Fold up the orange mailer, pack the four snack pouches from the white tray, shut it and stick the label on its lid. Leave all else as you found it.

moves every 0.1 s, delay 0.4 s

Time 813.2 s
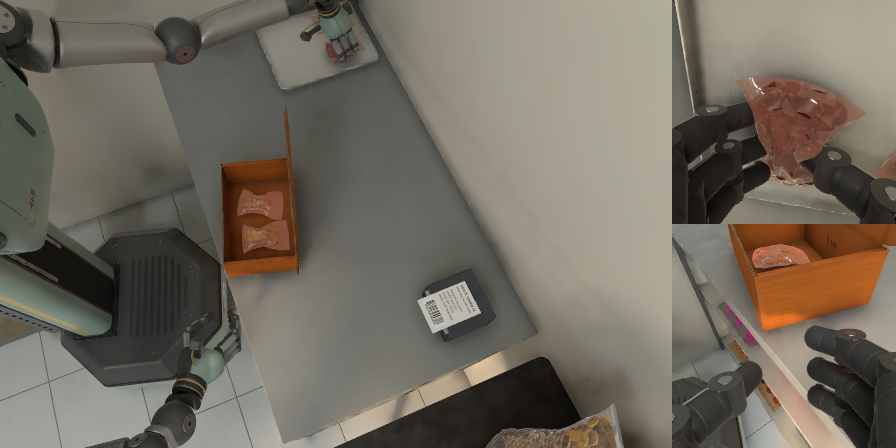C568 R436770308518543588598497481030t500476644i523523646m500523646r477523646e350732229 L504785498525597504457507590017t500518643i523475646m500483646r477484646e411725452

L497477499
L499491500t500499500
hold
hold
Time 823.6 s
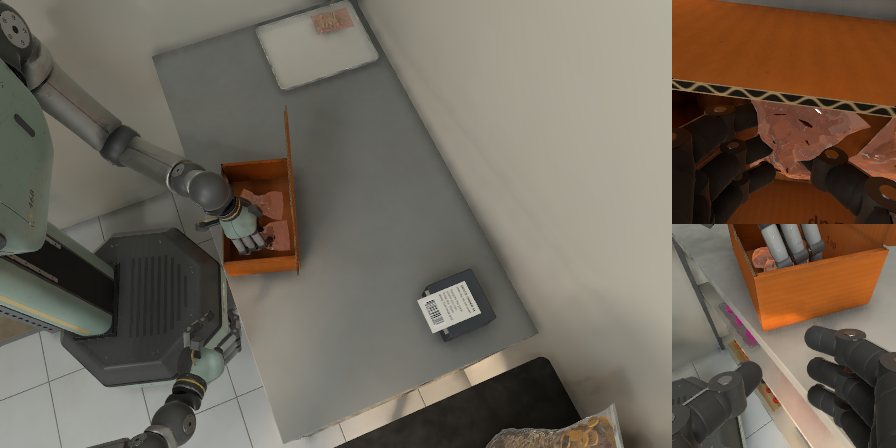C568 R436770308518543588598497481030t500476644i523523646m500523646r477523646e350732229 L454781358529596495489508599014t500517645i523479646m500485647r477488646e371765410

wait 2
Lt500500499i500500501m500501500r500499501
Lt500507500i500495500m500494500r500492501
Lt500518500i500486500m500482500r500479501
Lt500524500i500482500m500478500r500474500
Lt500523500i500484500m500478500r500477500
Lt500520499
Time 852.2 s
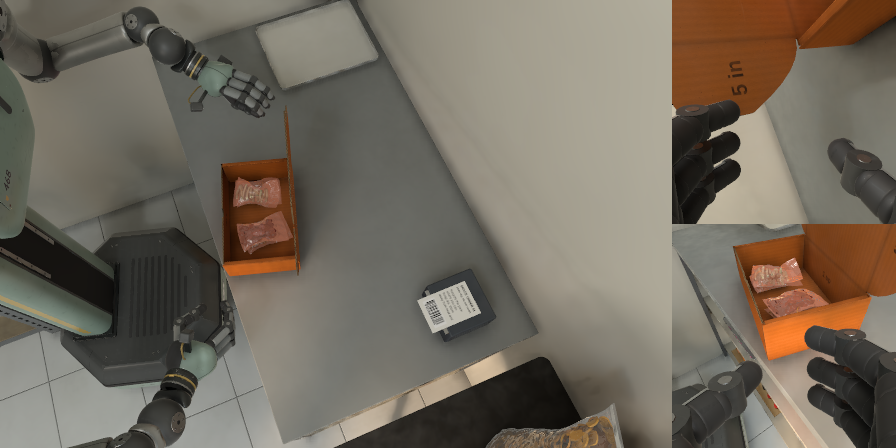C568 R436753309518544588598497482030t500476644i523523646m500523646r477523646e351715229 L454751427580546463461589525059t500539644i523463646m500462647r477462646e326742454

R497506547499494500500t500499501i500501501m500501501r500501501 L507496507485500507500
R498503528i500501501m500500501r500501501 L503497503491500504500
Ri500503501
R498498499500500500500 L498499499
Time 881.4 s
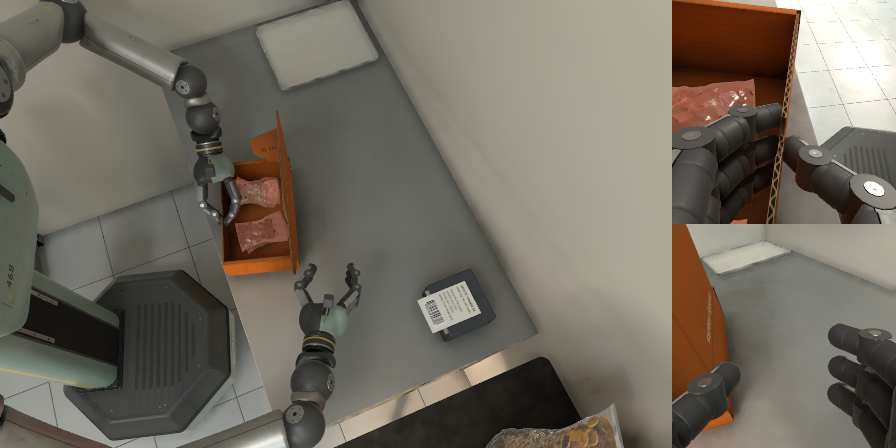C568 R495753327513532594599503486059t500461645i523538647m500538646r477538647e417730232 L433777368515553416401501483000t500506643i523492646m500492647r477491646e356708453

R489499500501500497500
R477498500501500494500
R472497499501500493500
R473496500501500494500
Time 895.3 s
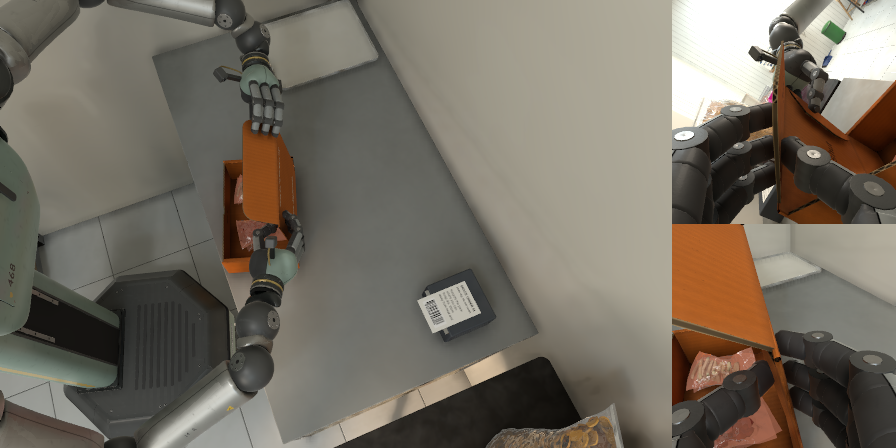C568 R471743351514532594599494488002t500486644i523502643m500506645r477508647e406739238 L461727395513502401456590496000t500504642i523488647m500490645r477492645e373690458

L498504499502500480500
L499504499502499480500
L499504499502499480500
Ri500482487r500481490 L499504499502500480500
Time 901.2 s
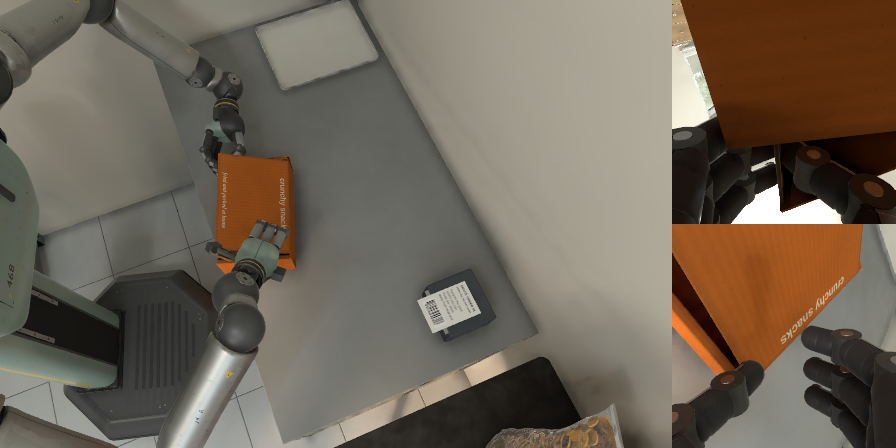C568 R464750346512574566531434569026t500477645i523521647m500521647r477521646e429719234 L434762393505492400596474507000t500504642i523487647m500490645r477493645e372698455

R495513509 L501502499
R496509506 L500502499t500500499i500499499m500499500r500498500
Rt500497501 L499501499t500500499i500499499m500498500r500497500
Rt500495502 Lt500505499i500496498m500494500r500493500
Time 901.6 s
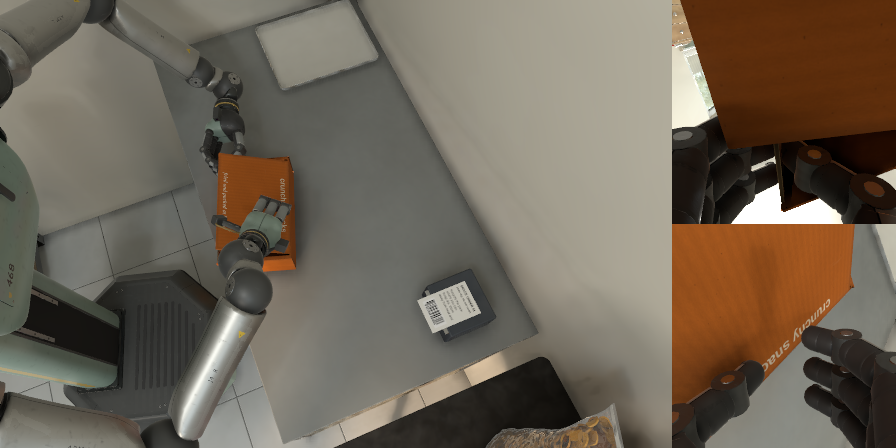C568 R463755359512574566530434569026t500477645i523521647m500521647r477521646e431721245 L434762393505493400596474507000t500505643i523486647m500489646r477493645e373698455

Rt500493502 L499500499t500512500i500493499m500490501r500490501
Rt500492502 L499499499t500515501i500493499m500492501
Lt500517502i500494500m500495501
Rt500490503 L500498508t500516503i500495500m500499501r500497501
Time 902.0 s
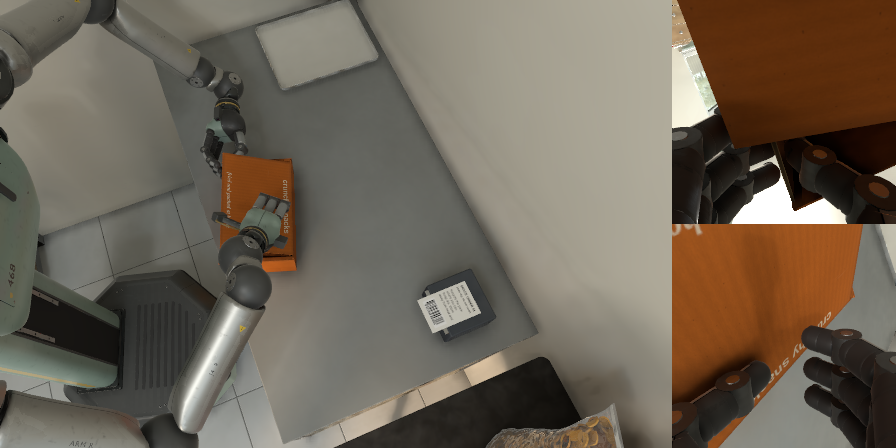C568 R463758362512574566530434569021t500482643i523521647m500521647r477521646e430723247 L435762393505492400596473507003t500509643i523483647m500488645r477491645e372698455

Rt500489503 L499497521t500514502
Rt500488504 L498497530t500505502i500501500
Rt500487504 L497498531t500499501i500504500
Rt500487504 L497498530
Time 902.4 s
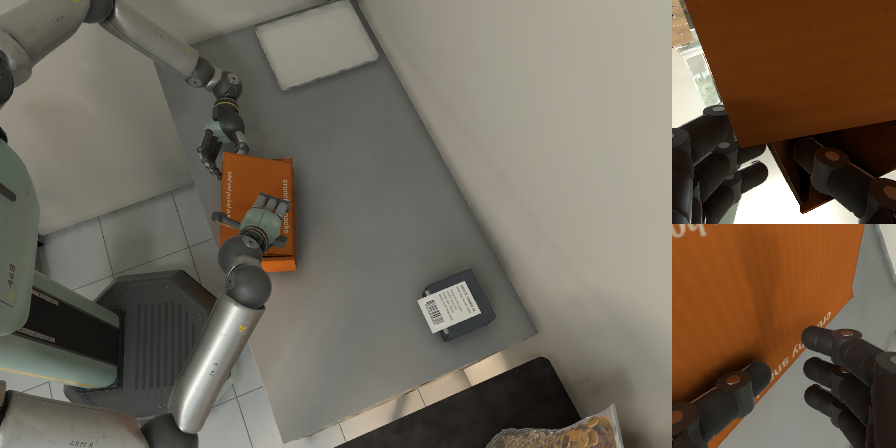C568 R463758362513574566530434569021t500482643i523521647m500521647r477521646e430723247 L434762393505493400596473507020t500517643i523478646m500480646r477482646e372698456

Rt500488502 L496498529t500495500i500504500
R496504497 L497498520t500495499i500502500m500503499r500502500
R492507497 L498498508t500499500i500499500m500500499r500499500
R491508497 Lt500499500i500501500
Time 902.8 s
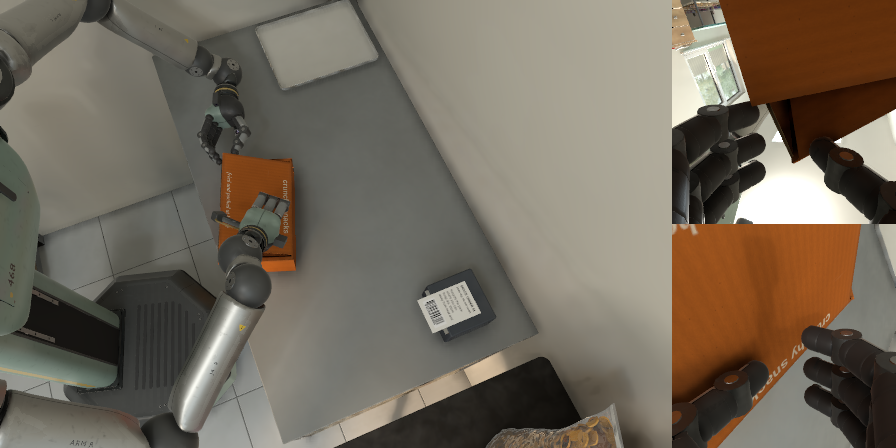C568 R462758362512574566530434569024t500479645i523521647m500521647r477521646e430723247 L433761405505493400596472507029t500527645i523476646m500480647r477481646e370698456

R492508498t500493501 Lm500499500
R493509498t500494501
R493510498t500495501
R493510498
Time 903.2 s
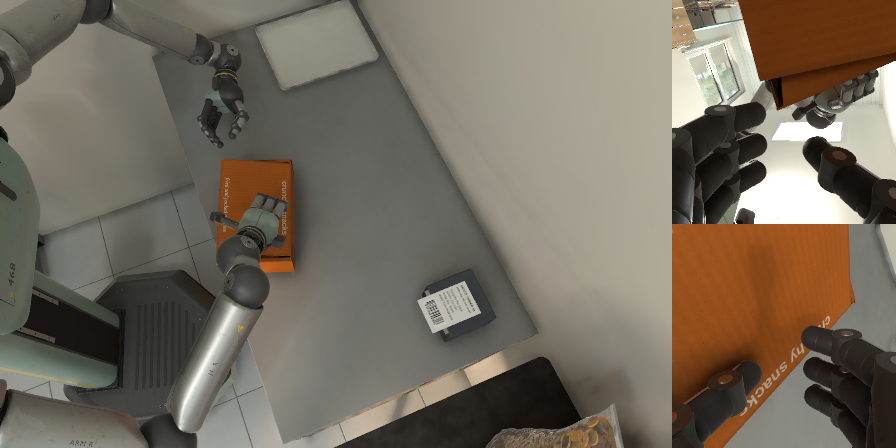C568 R461759362512574566530434569029t500475646i523521647m500521647r477521646e429724247 L432761414505493400596472507023t500522645i523479646m500481646r477481647e369698456

R493511499t500494502
R494510499
hold
Rt500488504
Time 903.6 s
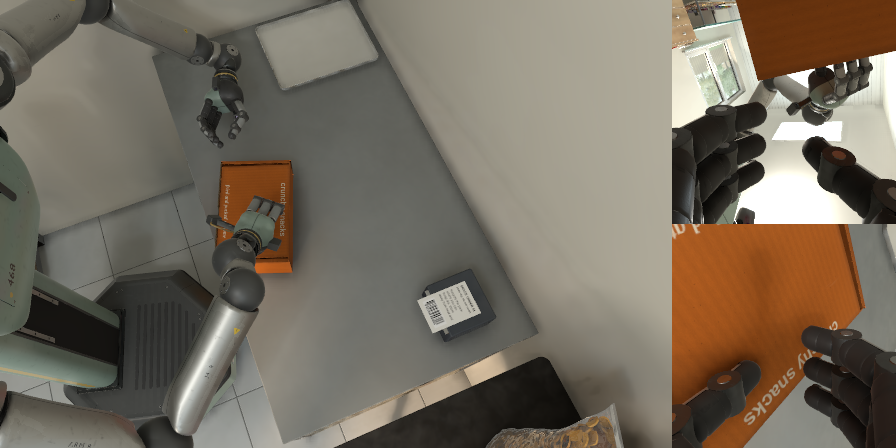C568 R459762362513574566530434569028t500476645i523521647m500521647r477521646e427726246 L432761414505493400596472507024t500522645i523480646m500480646r477480647e369698456

Rt500486504
Rt500485504
Rt500484505
Rt500482505
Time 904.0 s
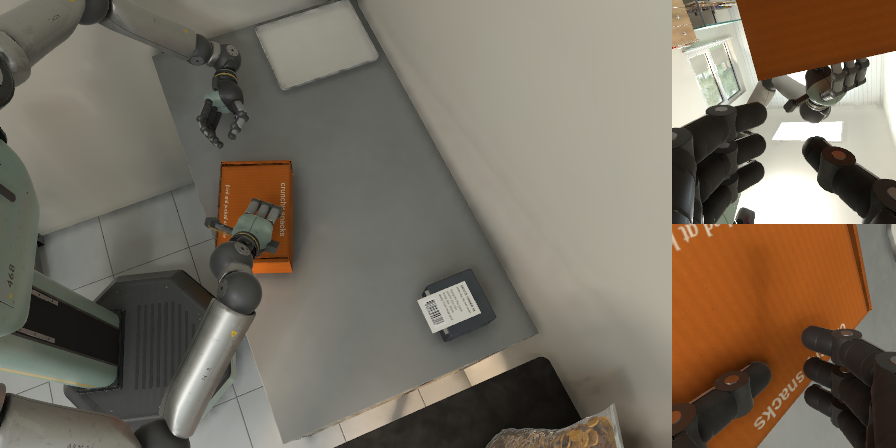C568 R458764361513574566530434569021t500482643i523521647m500521647r477521646e426727245 L432761413505493400596472507024t500522645i523480646m500480646r477480647e370699456

Rt500481505
hold
Rt500480504 L500500501
hold
Rt500480504
Rt500480504
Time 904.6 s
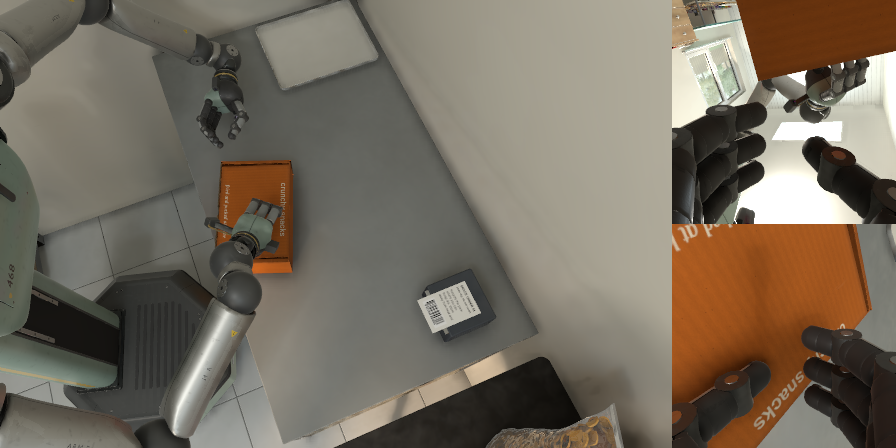C568 R458763361513574566530434569022t500482643i523521647m500521647r477521646e426726245 L432761413505493400596472507024t500522645i523480646m500480646r477480647e370699456

Rt500479504
R497502499500501500500 L500496501500500501500t500497500i500501500m500502500r500502500
R500488496503507497500 L500487505501498504500t500495500i500504500m500504500r500505500
R507477489505513494500 L501482508501496508500m500504500
R521481476505514493500 L501485505501495512500i500504500m500504500
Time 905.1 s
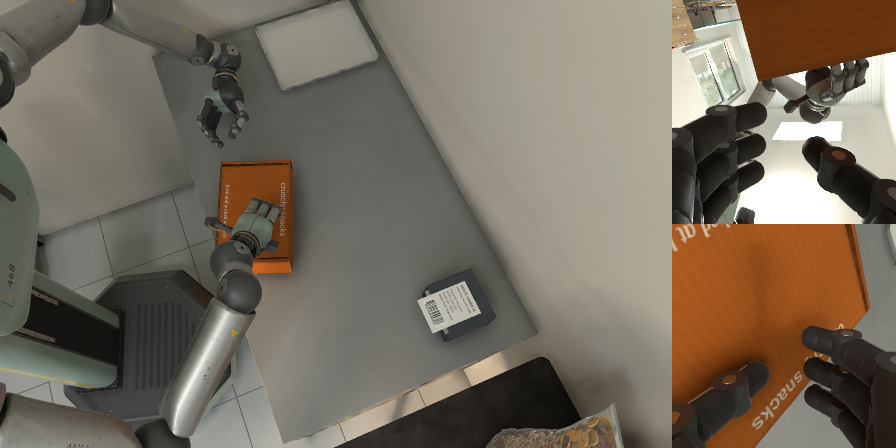C568 R458763362513574566530434569023t500480644i523521647m500521647r477521646e426726245 L433761414505493400596472507024t500522645i523480646m500480646r477480647e370699455

R533491468505513493500t500505500 L502492500501493515500t500496499i500501500m500502500
R540499463505512494500t500513498 L504496499501493517500t500499500i500499500m500500501
R540501463505512494500t500515498 L504497499501493517500t500499500i500499500m500500501
R540502463505512493500t500511498 L504497499501492516500i500502500m500501500
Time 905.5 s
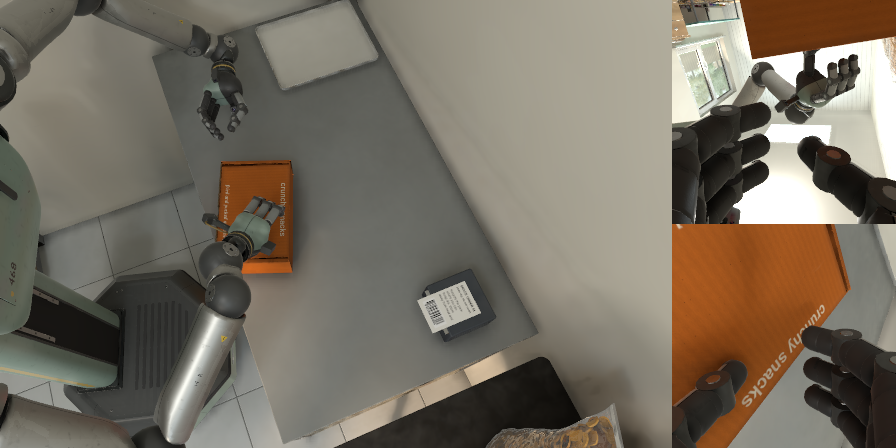C568 R461757359525570567534429562040t500463647i523521647m500521647r477521646e424728242 L433756417510494401598481511017t500518645i523483646m500483646r477484647e367695458

R540502463504512493500 L503498498501492516500
R541501463504513493500 L503498498501492517500
R540501464505512493500e490498485 L504498497501492517500
R540502463505512493500e492498487 L504498497501492517500
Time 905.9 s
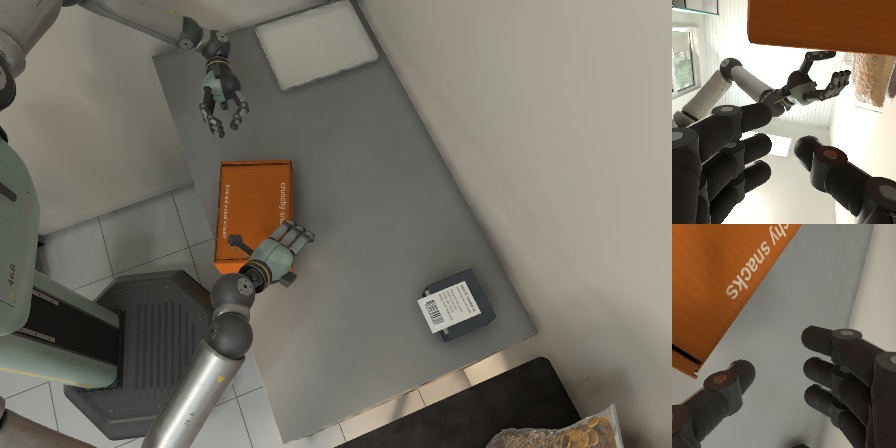C568 R478757344543562565537422550031t500473646i523521647m500521647r477521646e418728229 L435755416521499402598505521015t500516645i523483646m500484647r477485647e361691460

R541502462505513493500 L504498497501492517500
R539501464504512493500 L504497497501493517500
R539502464504512493500 L504497498501493517500
R540502465504512493500 L504498497501492517500
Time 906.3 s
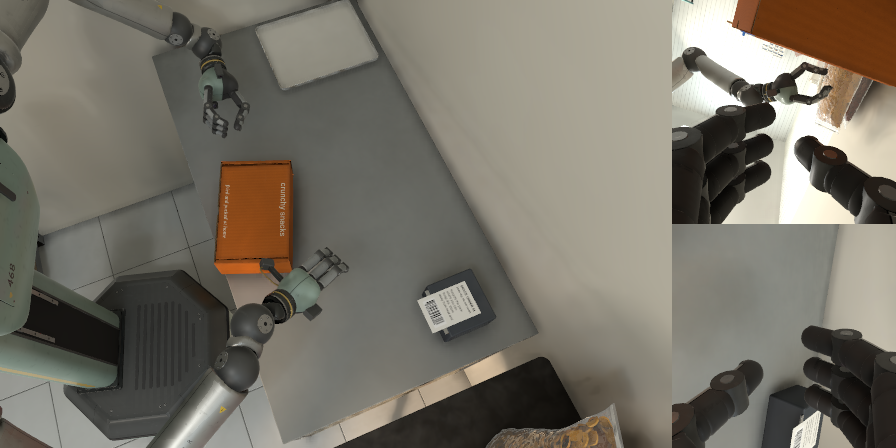C568 R497757329560553560538415538027t500477645i523521647m500521647r477521646e413728221 L438754416532507405590529532013t500516645i523485646m500485647r477485647e355687461

R539504468504512493500 L504498497501492517500
R537510475504511494500 L504498497501492516500
R535520484504510494500 L504498497501492517500
R532530497503509495500 L504498497501493517500
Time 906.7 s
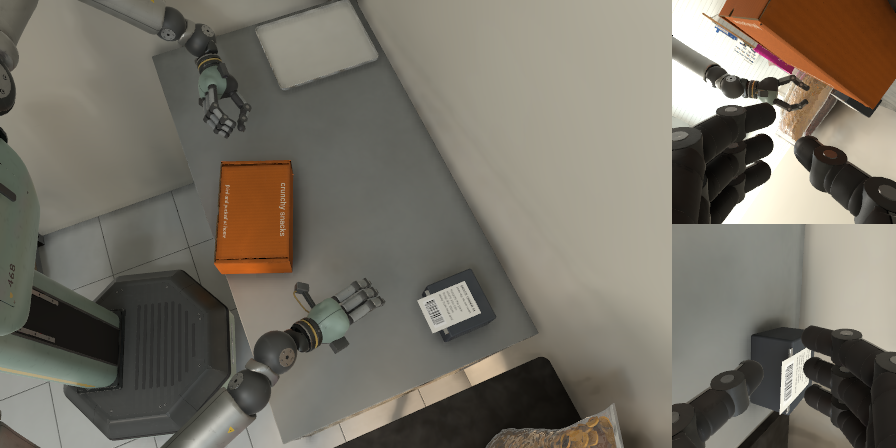C568 R515758314575543551535410525027t500477645i523521647m500521647r477521646e410728219 L440754415539517409576550542013t500516645i523485646m500485647r477485647e352681463

R526534506502507496500 L505497498501493517500
R513520507501504498500 L505498498501492517500
R503506503 L504498497502492517500
L503497496502493517500
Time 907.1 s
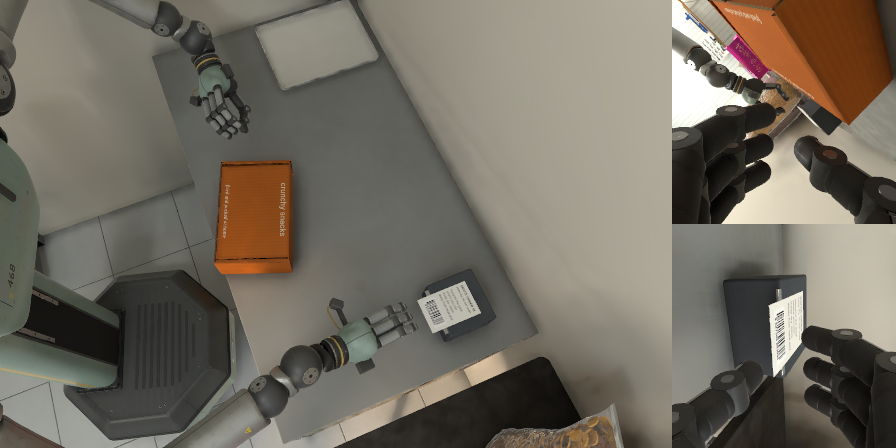C568 R532764305585534541530406515027t500477645i523521647m500521647r477521646e411731225 L442754414543529415555567550013t500516645i523485646m500485647r477485647e351675463

R498499499 L504496496501493516500
L505497497501492517500
L505498498501492517500
L505498497501493517500
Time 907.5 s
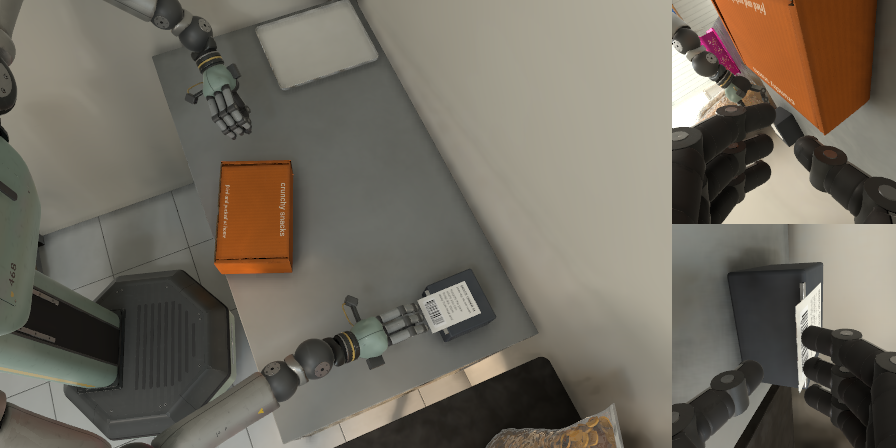C568 R538772307588531536529405512027t500477645i523521647m500521647r477521646e414734236 L445754414543541420530577556013t500516645i523485646m500485647r477485647e350671464

L505498497501493517500
L505498497501492517500
L505498496501492517500
L505497497501492517500
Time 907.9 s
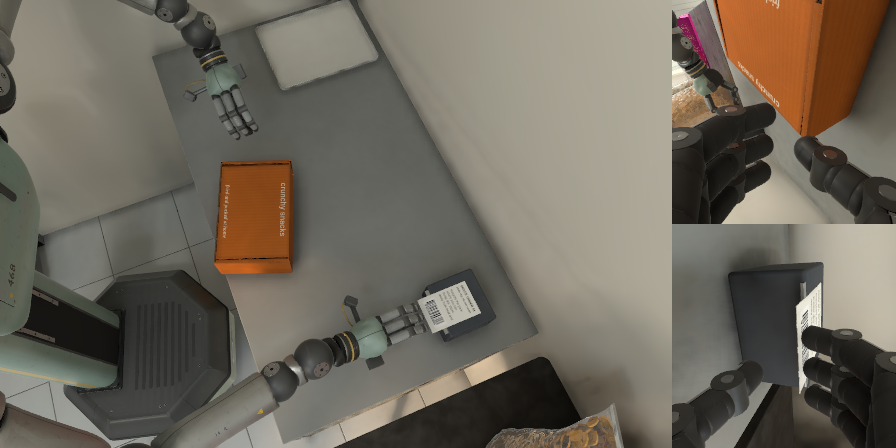C568 R538772307588531536529405512027t500477645i523521647m500521647r477521646e414734236 L447753413540553425503581559013t500516645i523485646m500485647r477485647e350670464

L505497497501493517500e517513498
L505498497502493517500
L506498497502493517500
L505499497501492517500
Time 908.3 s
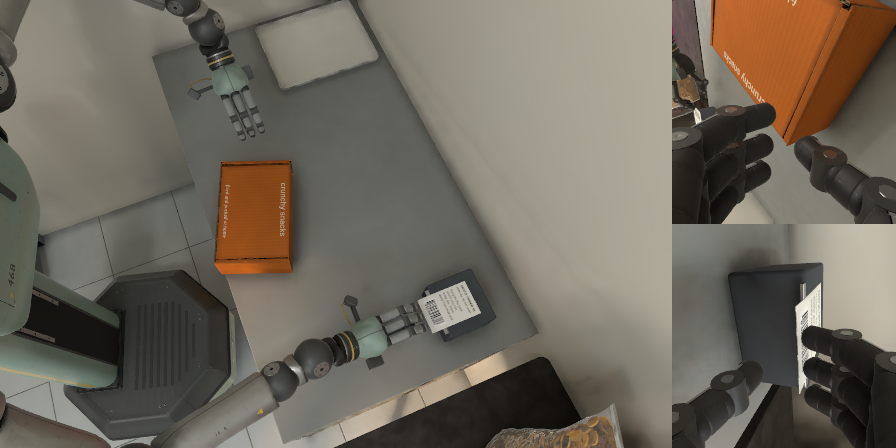C568 R538772307588531537529405512027t500477645i523521647m500521647r477521646e414734236 L450753412533563430476578558013t500516645i523485646m500485647r477485647e353674464

L504498497501493515500
L502498498501496509500
hold
hold
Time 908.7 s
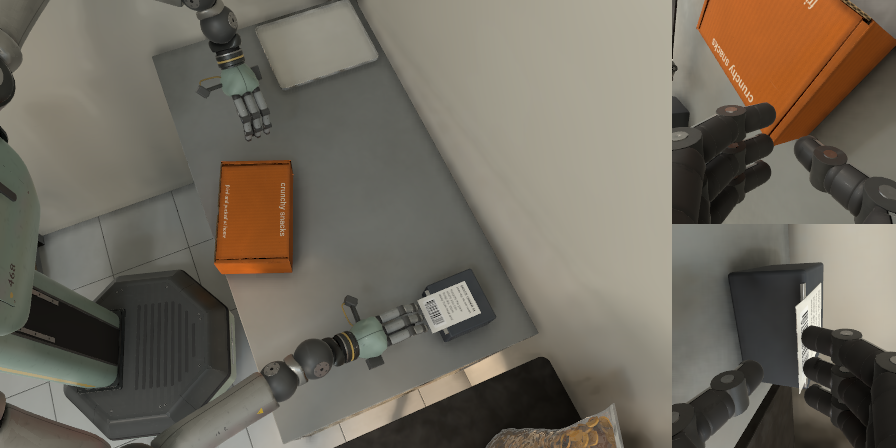C568 R538772307588531537529405512027t500477645i523521647m500521647r477521646e414734236 L452753412523572434451567556013t500516645i523485646m500485647r477485647e360679463

L498499498
hold
R502499500
R508498503e510495507
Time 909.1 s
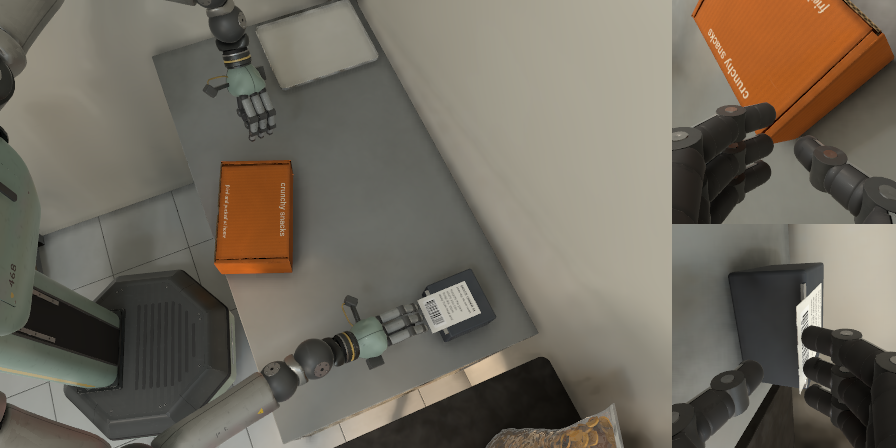C568 R538772307588531537529405512027t500477645i523521647m500521647r477521646e414734236 L453753411518574436441560553013t500516645i523485646m500485647r477485647e366682461

R514496505
R517496506
R515497506
L499499499
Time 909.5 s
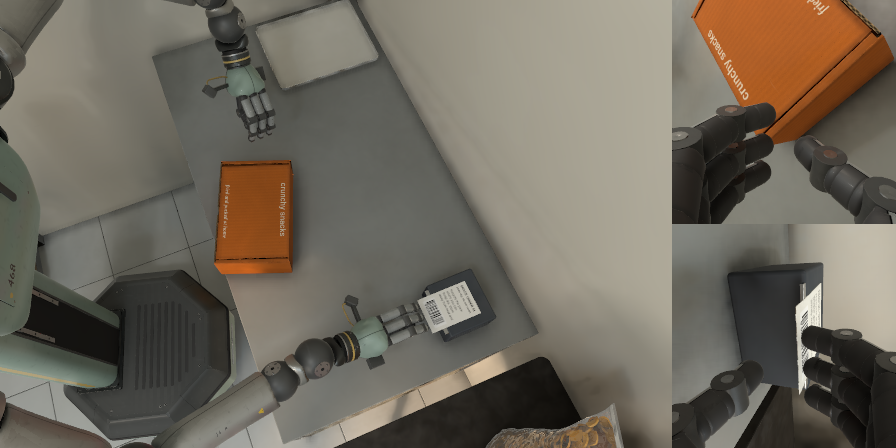C568 R539772307588531537529405512027t500477645i523521647m500521647r477521646e414734236 L453753411518574436441561553013t500516645i523485646m500485647r477485647e366682462

hold
R498499498
Rt500504500i500497500m500498500r500499501
Rt500506500i500495500m500495500r500496501
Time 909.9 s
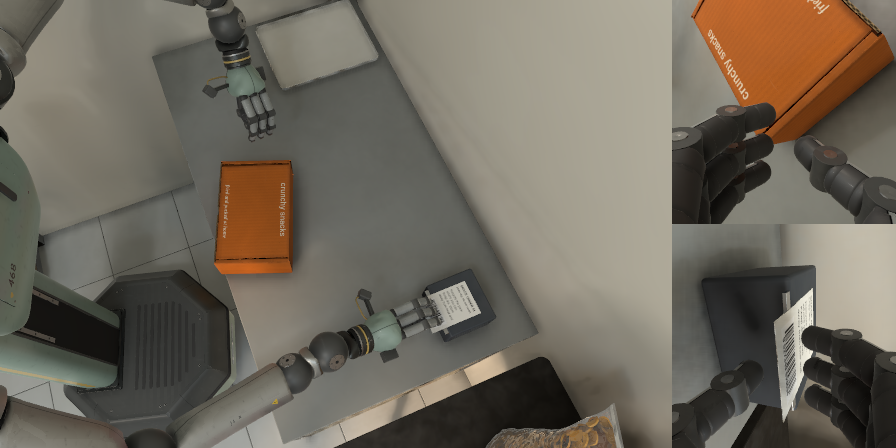C568 R545771310588531537529405512027t500477645i523521647m500521647r477521646e420731241 L453753411518574436441561553013t500516645i523485646m500485647r477485647e366682461

Ri500495500r500496500
Rt500506500i500495500m500495500r500494500
Rt500506500i500495500m500495500r500494500
Rt500506500i500495500m500495500r500495500
